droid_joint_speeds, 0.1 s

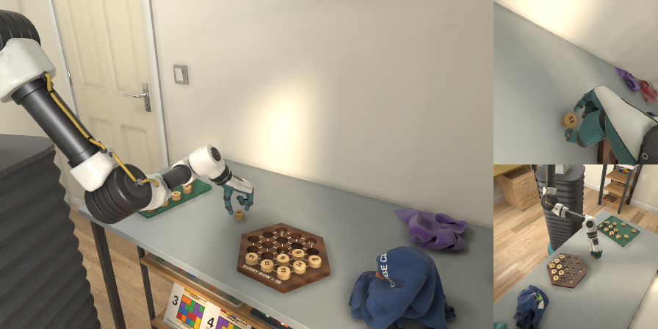R joints -5 32 85 -1 -60 63, 385 -516 815, 0 0 -100, 59 -81 0, 24, tips 15 19 124, 15 73 125, 7 44 74, -10 40 66, -21 39 59. Torso joints 446. Base. Camera -492 -715 1359, 90 18 -40, 19 -98 -1

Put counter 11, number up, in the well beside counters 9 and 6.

[0.05, -0.06, -0.13, -0.05, 0.09, -0.02, 0.80, 0.001, 0.022, 0.001, 0.001, -0.034, 0.000, 0.000, 0.000, 0.000, 0.000, 0.000, 0.000, 0.000, 0.000, 0.000, 0.000, 0.000, 0.000, 0.00]
